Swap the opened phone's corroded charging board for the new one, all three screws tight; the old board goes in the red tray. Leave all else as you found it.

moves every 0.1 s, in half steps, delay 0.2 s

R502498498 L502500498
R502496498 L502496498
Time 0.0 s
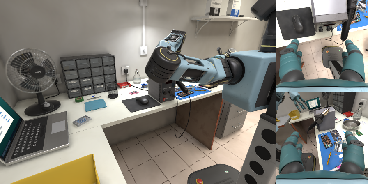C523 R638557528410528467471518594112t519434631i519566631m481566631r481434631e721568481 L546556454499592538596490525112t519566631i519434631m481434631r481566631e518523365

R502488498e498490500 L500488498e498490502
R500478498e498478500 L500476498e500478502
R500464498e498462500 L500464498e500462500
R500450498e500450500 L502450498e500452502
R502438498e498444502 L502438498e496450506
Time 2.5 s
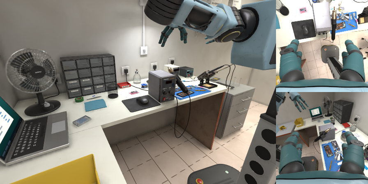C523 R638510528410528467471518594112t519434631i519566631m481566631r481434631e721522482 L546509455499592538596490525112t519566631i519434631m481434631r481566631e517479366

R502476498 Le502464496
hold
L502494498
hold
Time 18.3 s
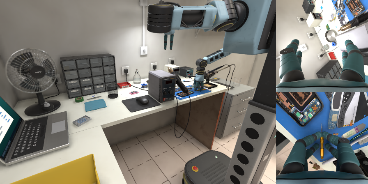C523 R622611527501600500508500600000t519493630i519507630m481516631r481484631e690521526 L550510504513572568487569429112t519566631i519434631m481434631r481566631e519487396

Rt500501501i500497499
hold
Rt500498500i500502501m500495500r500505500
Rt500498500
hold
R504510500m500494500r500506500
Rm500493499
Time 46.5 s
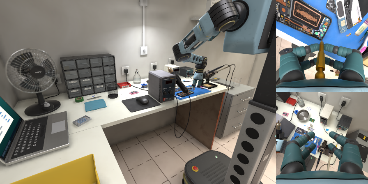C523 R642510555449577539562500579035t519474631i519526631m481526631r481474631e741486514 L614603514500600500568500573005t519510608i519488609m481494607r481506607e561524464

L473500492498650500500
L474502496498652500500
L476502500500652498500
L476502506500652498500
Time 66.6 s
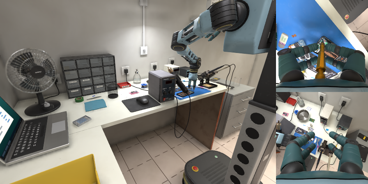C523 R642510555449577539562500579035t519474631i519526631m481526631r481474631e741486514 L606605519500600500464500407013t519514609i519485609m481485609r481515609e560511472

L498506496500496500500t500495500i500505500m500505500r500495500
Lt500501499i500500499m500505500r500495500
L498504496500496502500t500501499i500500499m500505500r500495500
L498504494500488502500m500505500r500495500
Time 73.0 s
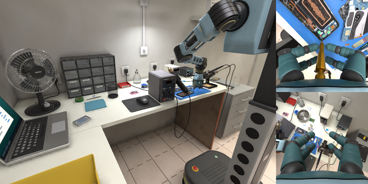C523 R642510555449577539562500579035t519474631i519526631m481526631r481474631e741486514 L614605515499600501537499593013t519515609i519486609m481486609r481514609e562526464

L477504483498652500500
L475506490498652498500
L474506494498652498500
L472504500498652500500
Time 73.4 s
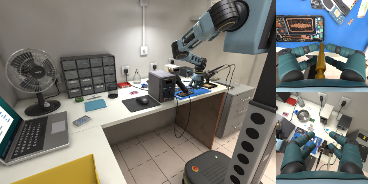C523 R642510555449577539562500579035t519474631i519526631m481526631r481474631e741486514 L612605512499600501594500535013t519515609i519486609m481486609r481514609e558521465

L474504504498652500500
L479504509498652500500
L481504513498652500500
L483504517498654500500
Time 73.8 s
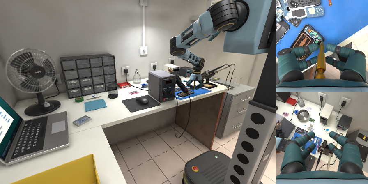C523 R642510555449577539562500579035t519474631i519526631m481526631r481474631e741486514 L608605513500600501594500465013t519515609i519486609m481486609r481514609e556517467

L487506519500654500500
L491504521500654500500
L497506520500650502500
L499504516500618502500
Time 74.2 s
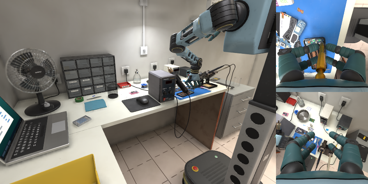C523 R642510555449577539562500579035t519474631i519526631m481526631r481474631e741486514 L606605516501600500527500404013t519515609i519486609m481486609r481514609e557513470

L499504510500574502500
hold
hold
hold
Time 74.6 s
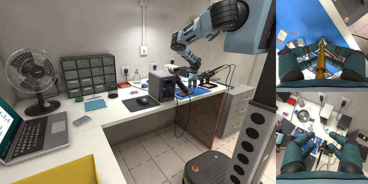C523 R642510555449577539562500579035t519474631i519526631m481526631r481474631e741486514 L606605519500600500467500405013t519515609i519486609m481486609r481514609e559511472

hold
L500506496t500495500i500505500m500505500r500495500
L500506496500498500500
Lt500495500i500505500m500505500r500495500
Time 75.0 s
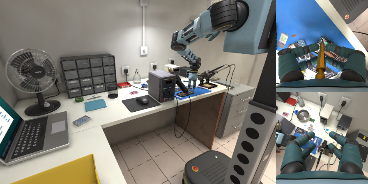C523 R642510555449577539562500579035t519474631i519526631m481526631r481474631e741486514 L606605519500600500465500406012t519514609i519486609m481486609r481514609e559511472

L498504496500496500500t500500499i500499500m500505500r500495500
L498504496500496502500t500500499m500505500r500495500
L498506494500488502500i500499499m500505500r500495500
L497506488500450502500t500497498i500504497m500501498r500499498
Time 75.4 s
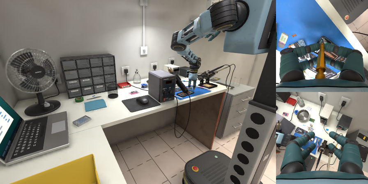C523 R642510555449577539562500579035t519474631i519526631m481526631r481474631e741486514 L606605519501600500466500406007t519512610i519488610m481492609r481508609e559511472

L497506480500408500500t500495497i500508496m500503496r500497496
L498504474500372500500t500493496i500510494m500506494r500494494
L500504472500356500500e485524481
L504504472500350500500i500508495
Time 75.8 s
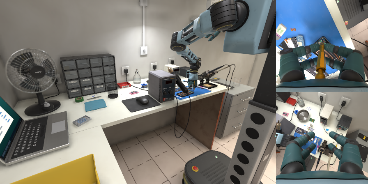C523 R642510555449577539562500579035t519474631i519526631m481526631r481474631e741486514 L605605517501600500503500400005t519511609i519489609m481494608r481506608e558512470

L510504475500348500500
L515504477498348502500
L519504481498348500500
L521504485498348500500
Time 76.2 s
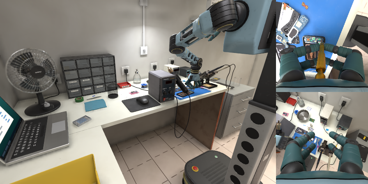C523 R642510555449577539562500579035t519474631i519526631m481526631r481474631e741486514 L607605513501600500575500434005t519510609i519489609m481494607r481506607e556516467

L523506490500348500500
L524506494500348502500
L524504500500348502500
L522504505498346500500
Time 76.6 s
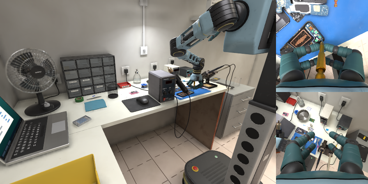C523 R642510555449577539562500579035t519474631i519526631m481526631r481474631e741486514 L610605512500600500599500510005t519510609i519489609m481494607r481506607e557520465

L519504509500346500500
L517506513500346500500
L513506517500348500500
L507506520500348500500
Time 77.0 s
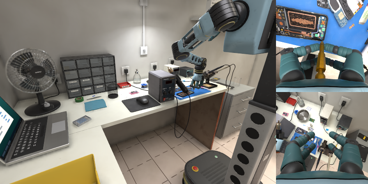C523 R642510555449577539562500579035t519474631i519526631m481526631r481474631e741486514 L614605514500600500559500581004t519510609i519489609m481494607r481506607e561525464

L503504522500348500500
L497504520500348500500
L493504520500348500500
L487504519500348500500
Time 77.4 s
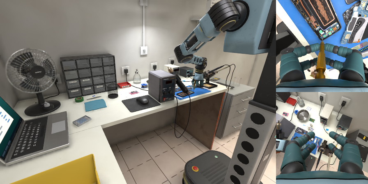C523 R642510555449577539562500579035t519474631i519526631m481526631r481474631e741486514 L615605517500600500481500598004t519510609i519489609m481494607r481506607e566528463

L485506515500348498500
L479504511502346500500
L476504508500346500500e515526477
L474504504500346500500
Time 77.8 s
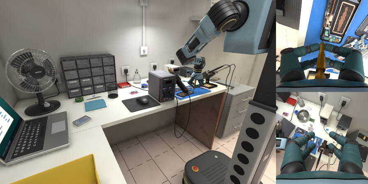C523 R642510555449577539562500579035t519474631i519526631m481526631r481474631e741486514 L613605521500600500415500553004t519510609i519489609m481494607r481506607e568531461

L476504500500356500500
L482506497502394500500
L488504497502438500500
L494504496
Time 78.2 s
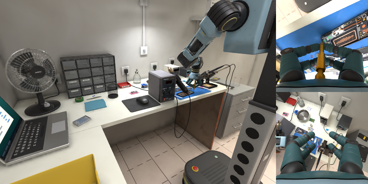C523 R642510555449577539562500579035t519474631i519526631m481526631r481474631e741486514 L610605522500600499401500485004t519510609i519489609m481494607r481506607e570534459

hold
hold
hold
L500500498
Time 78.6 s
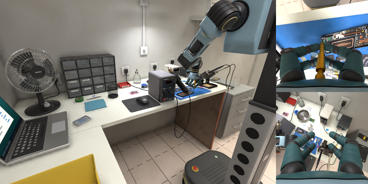C523 R642510555449577539562500579035t519474631i519526631m481526631r481474631e741486514 L609605522500600500406500467004t519510609i519489609m481494607r481506607e570536457

hold
hold
hold
L500498498
hold
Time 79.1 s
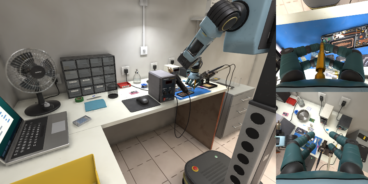C523 R642510555449577539562500579035t519474631i519526631m481526631r481474631e741486514 L609605522500600500406500467005t519510609i519489609m481494607r481506607e570536457

hold
hold
L498504496500502500500t500496498i500506496m500502498r500498498
L498506496t500499499i500502499m500500499r500500499
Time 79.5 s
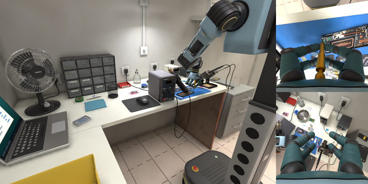C523 R642510555449577539562500579035t519474631i519526631m481526631r481474631e741486514 L609605522500600500406500467005t519510609i519489609m481494607r481506607e570536457

L500506496500504500500t500501500i500499500m500497500r500503500
L500506496500510500500t500504500i500496500m500495500r500505500
L506506498500546500500t500504500i500496500m500495500r500505500
L514506497500586500500
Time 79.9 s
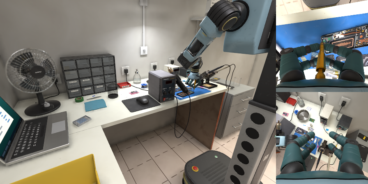C523 R642510555449577539562500579035t519474631i519526631m481526631r481474631e741486514 L609605522500600500405500468007t519511609i519488609m481492607r481508607e570536457

L520504495500620500500t500501500i500499500m500496501r500504501
L521504491500636500500m500496501r500504501
L519504487502642500500
L517504483502644500500m500498501r500502501
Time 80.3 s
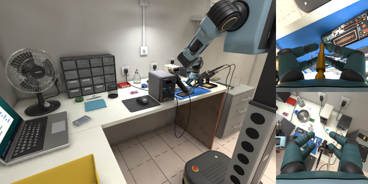C523 R642510555449577539562500579035t519474631i519526631m481526631r481474631e741486514 L611605521500600500400500503013t519515609i519485609m481488608r481512608e570534459

L513504481502644500500m500500501
L511506477500644500500
L506504476500644500500
L502504474500644500500
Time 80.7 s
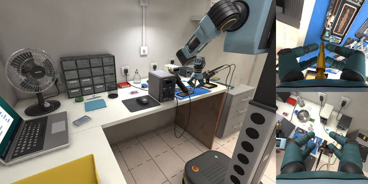C523 R642510555449577539562500579035t519474631i519526631m481526631r481474631e741486514 L614605519500600500438500578013t519515609i519485609m481485609r481515609e567530462

L498504474500642500500
L494504474498642500500
L490506475498644498500
L484504477498644498500
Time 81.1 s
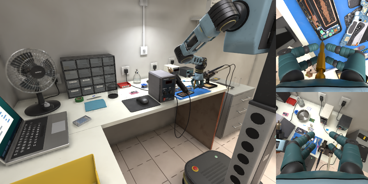C523 R642510555449577539562500579035t519474631i519526631m481526631r481474631e741486514 L615605516499600501511499599013t519515609i519485609m481486609r481515609e563527463

L481504481498644498500
L479504483498636500500
L483506489498600500500
L490504493500558500500
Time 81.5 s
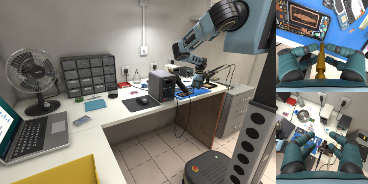C523 R642510555449577539562500579035t519474631i519526631m481526631r481474631e741486514 L613605513500600500578500563013t519515609i519485609m481486609r481515609e559523465

L496504494
hold
hold
hold
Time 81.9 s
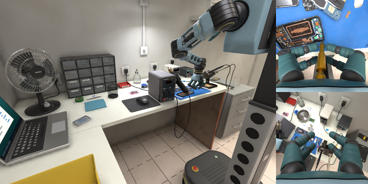C523 R642510555449577539562500579035t519474631i519526631m481526631r481474631e741486514 L611605512500600501594500534013t519515609i519485609m481486609r481515609e558521465

Lt500495500i500505500m500505500r500495500
L498504498498498500500
Lt500495500i500505500m500505500r500495500
L500504496498496500500t500500499i500500499m500505500r500495500
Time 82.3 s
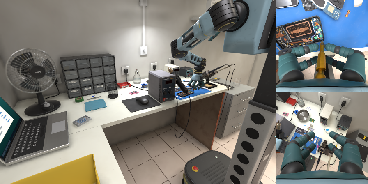C523 R642510555449577539562500579035t519474631i519526631m481526631r481474631e741486514 L611605512500600501594500533008t519512610i519488610m481489609r481512609e558521465

Li500500499m500505500r500495500
L500506496500490500500m500505500r500495500
L504506500500454500500t500498499i500502499m500501499r500499499
L510504505500412500500t500496498i500506497m500503497r500497497
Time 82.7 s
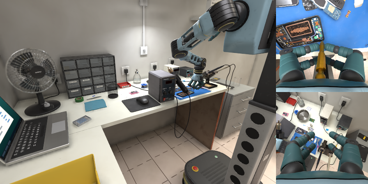C523 R642510555449577539562500579035t519474631i519526631m481526631r481474631e741486514 L612605512500600500594500535008t519512609i519488610m481493609r481508609e558521465

L515504509498380498500t500494496i500508494m500506494r500495494
L515504513498364498500i500509494r500494494
L513504515500360500500t500494496m500506495
L509504517500358500500t500495497r500495497
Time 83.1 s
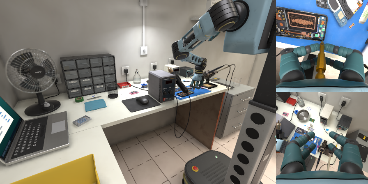C523 R642510555449577539562500579035t519474631i519526631m481526631r481474631e741486514 L613605513500600500569500572005t519511609i519489609m481495608r481506608e560523465

L505504518500356500500
L501504518500356500500e529528488
L495504518500356500500e527528486
L491504519500358500500
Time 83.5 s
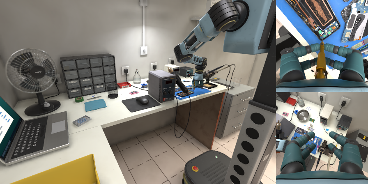C523 R642510555449577539562500579035t519474631i519526631m481526631r481474631e741486514 L615605517500600500490500599005t519510609i519490609m481495607r481506607e565528463

L487504517500358500500
L485504515500356500500
L481504509500356500500
L478504507502356500500
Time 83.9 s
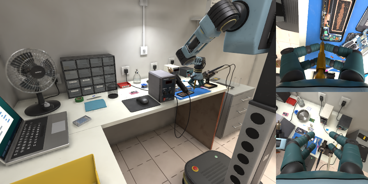C523 R642510555449577539562500579035t519474631i519526631m481526631r481474631e741486514 L614605520500600500430500571004t519510609i519490609m481495607r481506607e568531462

L478504501502356500500
L478504499502364500500
L484504497500400500500
L490504497500442500500
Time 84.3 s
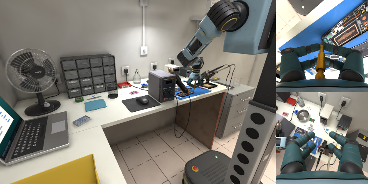C523 R642510555449577539562500579035t519474631i519526631m481526631r481474631e741486514 L610605521500600500400500492004t519510609i519490609m481495607r481506607e570534458

hold
hold
hold
hold
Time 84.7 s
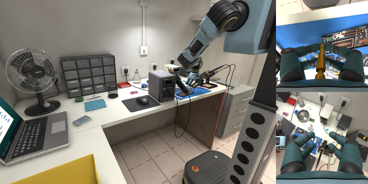C523 R642510555449577539562500579035t519474631i519526631m481526631r481474631e741486514 L609605521500600500405500468004t519510609i519490609m481495607r481506607e570535457

L500502496i500507495m500505497
L500500496502508500500t500496497i500506496m500504497r500496497
L508498497502546500500t500496498r500496498
L514496497500592500500i500505496m500503498r500497498
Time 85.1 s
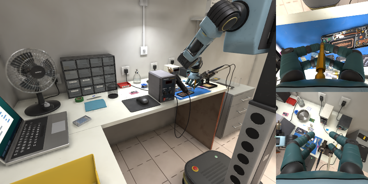C523 R642510555449577539562500579035t519474631i519526631m481526631r481474631e741486514 L609605521500600500405500468005t519510609i519490609m481495608r481506607e570535457

L520494495500628500500
L521492491500644500500i500505496
L521490487500648500500
L517490483500650500500r500497498
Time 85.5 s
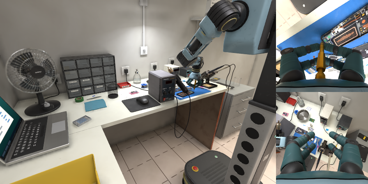C523 R642510555449577539562500579035t519474631i519526631m481526631r481474631e741486514 L612605521500600500403500524005t519510609i519489609m481494608r481506608e569533460

L511490481500652500500t500497498
L505492480500652500500
L499494480498652500500
L491496481498652500500m500503498
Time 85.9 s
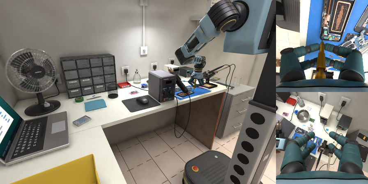C523 R642510555449577539562500579035t519474631i519526631m481526631r481474631e741486514 L614603519500600501452499588005t519510609i519489609m481494608r481506608e565529462

L483498483498652500500
L477498483500652500500
L473498486500652498500
L469498488500650498500
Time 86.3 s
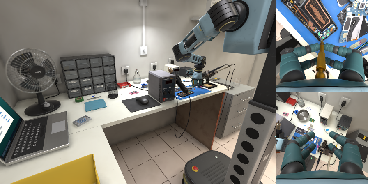C523 R642510555449577539562500579035t519474631i519526631m481526631r481474631e741486514 L612603516499600500533500594005t519510609i519489609m481494608r481506608e561525464

L465498492498650500500
L464500496500652500500
L462500502500652500500
L462500506500652500500
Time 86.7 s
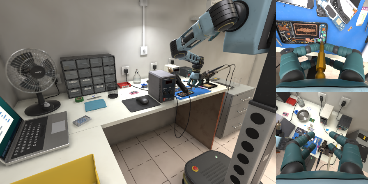C523 R642510555449577539562500579035t519474631i519526631m481526631r481474631e741486514 L607603515500600500592500540005t519510609i519489609m481494608r481506608e556520465

L463498512500652500500
L465498516500652500500
L471500518500652500500
L477502520500652500500
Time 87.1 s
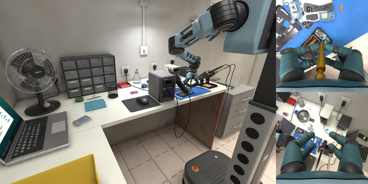C523 R642510555449577539562500579035t519474631i519526631m481526631r481474631e741486514 L602603517500600500591500459005t519510609i519489609m481494608r481506608e554515467

L485504521500650500500
L491504521500650500500
L495502522500650500500
L499502522500644500500
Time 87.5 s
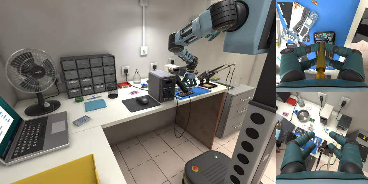C523 R642510555449577539562500579035t519474631i519526631m481526631r481474631e741486514 L599604520500600500531500405005t519510609i519489609m481494608r481506608e555513469

L501502516500606500500
L503502508500562500500
hold
hold
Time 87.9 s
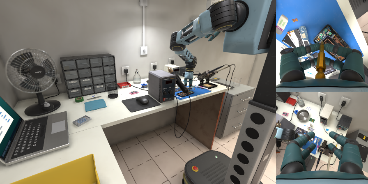C523 R642510555449577539562500579035t519474631i519526631m481526631r481474631e741486514 L599604524500600500468500405005t519510609i519489609m481494608r481506608e558512471

hold
hold
L502500494
L503502492
L503502492
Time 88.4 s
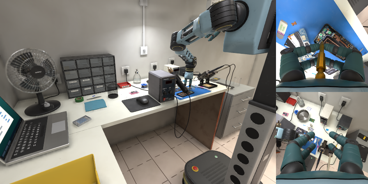C523 R642510555449577539562500579035t519474631i519526631m481526631r481474631e741486514 L599605524500600500465500406005t519510609i519489609m481494608r481506608e558512471

hold
hold
hold
L500502496
L500504496
